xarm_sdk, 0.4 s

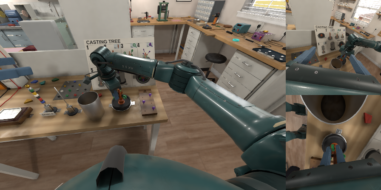R 512 39 84, 3 -6 -100, 91 42 0, 17. L 452 277 313, 70 -65 -29, -68 -74 2, 110. Base. Camera 110 -17 462, 70 -15 -70, -21 -98 0
right.set_servo_cartesian([512.1, 39.4, 84.0, -179.9, 3.8, 115.0])
right.set_gripper_position(129)
left.set_servo_cartesian([451.8, 276.9, 312.7, 175.8, -73.2, -38.7])
left.set_gripper_position(850)
base.move(0.0, 0.0, 0.0)

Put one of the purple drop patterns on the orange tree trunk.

right.set_servo_cartesian([508.2, 24.1, 140.0, -180.0, -3.7, 109.3])
right.set_gripper_position(152)
left.set_servo_cartesian([451.7, 276.9, 312.8, 175.9, -73.2, -38.7])
